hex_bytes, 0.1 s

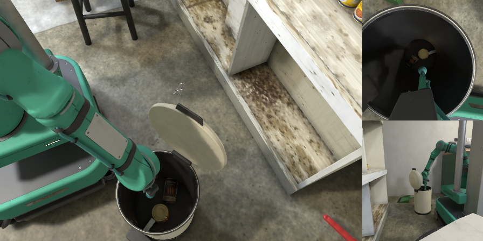R -99 935 179, 0 100 0, -71 0 -70, 40. Camera 1173, 0 90 43, 100 0 0

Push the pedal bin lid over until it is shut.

8037FC783800800800000
